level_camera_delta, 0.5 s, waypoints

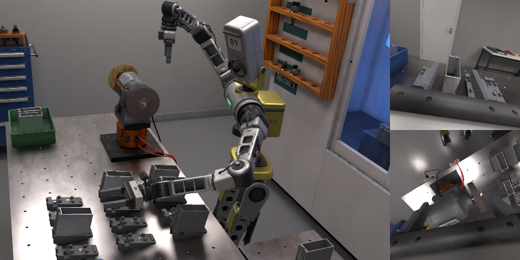R -79 516 1856, 0 100 0, 12 0 -99, 110. L -240 869 1249, -93 3 -35, -35 1 94, 66. Base. Camera 1010, 3 42 91, 100 -8 0

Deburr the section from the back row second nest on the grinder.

R500500500500500500500 L682484565501512490500 B500500500
